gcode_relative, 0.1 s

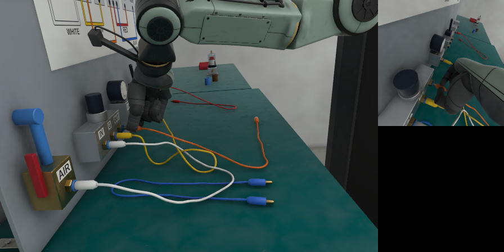R 444 -342 75, 34 -14 -93, -72 -68 -16, 0, tips 23 44 128, 25 68 130, 8 54 75, -13 52 67. Base. Camera 721 157 280, -62 -71 -34, -73 68 -8

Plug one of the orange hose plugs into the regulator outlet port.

G91 G1 X0.7 Y-0.6 Z-0.3
M100 (thumb) 0.9 2.0 -2.0
M100 (index) 1.0 -2.0 -2.0
